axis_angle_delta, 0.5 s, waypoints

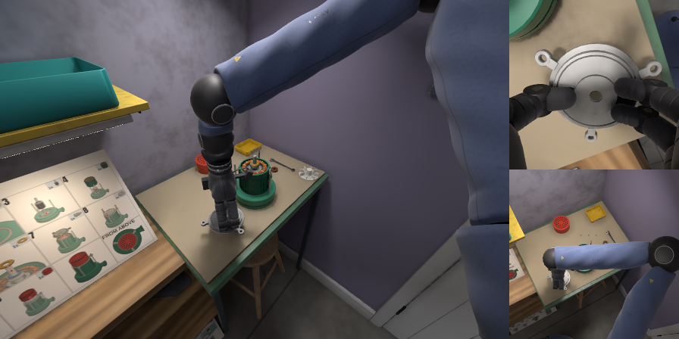R 546 12 69, 0 0 -100, -99 -13 0, 37, tips 0 -30 160, 15 29 160, -15 29 160. Base. Head -8 36. Camera 143 -16 536, 80 -12 -60, -15 -99 0

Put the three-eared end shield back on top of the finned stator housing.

position: 2.4 -1.8 11.2; rotation: -0.01 -0.17 0.99 1.1; gripper: 2.3; thumb: 0.0 1.1 -0.6; index: 0.0 -0.9 -0.4; middle: 0.0 -0.8 -0.3
base: 0.0 0.0 0.0
head: 0.1 0.0
